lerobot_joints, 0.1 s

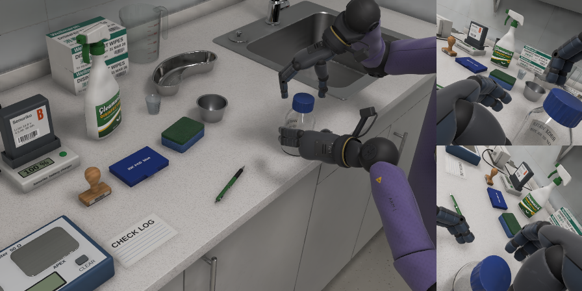R joints 38 51 -13 136 50 -109 45, 412 -307 153, -1 -1 -100, 100 -5 -1, 68, tips 17 0 106, 26 83 107, 7 83 107. L joints 43 -6 -68 97 1 -55 108, 410 -234 87, 1 -88 -47, -100 -1 1, 83, tips 17 11 104, 26 -92 107, 7 -92 107. Torso joints 423. Camera 667 676 735, -6 -80 -60, -100 4 5
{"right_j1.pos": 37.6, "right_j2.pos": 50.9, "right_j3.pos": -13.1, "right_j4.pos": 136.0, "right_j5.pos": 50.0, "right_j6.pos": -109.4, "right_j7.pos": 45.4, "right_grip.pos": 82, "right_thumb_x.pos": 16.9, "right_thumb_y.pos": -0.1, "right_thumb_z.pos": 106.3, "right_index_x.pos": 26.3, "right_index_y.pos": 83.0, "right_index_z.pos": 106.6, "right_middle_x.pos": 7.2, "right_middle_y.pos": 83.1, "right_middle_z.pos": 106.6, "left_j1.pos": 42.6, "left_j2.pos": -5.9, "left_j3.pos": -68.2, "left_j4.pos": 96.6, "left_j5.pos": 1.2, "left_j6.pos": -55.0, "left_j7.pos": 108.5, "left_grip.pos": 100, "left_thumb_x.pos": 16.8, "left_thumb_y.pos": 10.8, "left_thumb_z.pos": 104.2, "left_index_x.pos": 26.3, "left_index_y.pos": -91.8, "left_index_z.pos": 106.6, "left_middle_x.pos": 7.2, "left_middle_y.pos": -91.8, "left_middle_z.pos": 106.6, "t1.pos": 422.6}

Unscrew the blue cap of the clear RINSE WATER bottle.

{"right_j1.pos": 35.8, "right_j2.pos": 54.4, "right_j3.pos": -16.4, "right_j4.pos": 136.2, "right_j5.pos": 49.5, "right_j6.pos": -104.1, "right_j7.pos": 47.7, "right_grip.pos": 72, "right_thumb_x.pos": 17.0, "right_thumb_y.pos": 7.0, "right_thumb_z.pos": 106.2, "right_index_x.pos": 26.3, "right_index_y.pos": 75.6, "right_index_z.pos": 106.6, "right_middle_x.pos": 7.2, "right_middle_y.pos": 78.2, "right_middle_z.pos": 106.6, "left_j1.pos": 44.2, "left_j2.pos": -13.1, "left_j3.pos": -75.2, "left_j4.pos": 85.9, "left_j5.pos": -10.3, "left_j6.pos": -56.7, "left_j7.pos": 123.2, "left_grip.pos": 95, "left_thumb_x.pos": 16.8, "left_thumb_y.pos": 6.8, "left_thumb_z.pos": 105.2, "left_index_x.pos": 26.3, "left_index_y.pos": -89.3, "left_index_z.pos": 107.1, "left_middle_x.pos": 7.2, "left_middle_y.pos": -90.3, "left_middle_z.pos": 107.1, "t1.pos": 422.8}
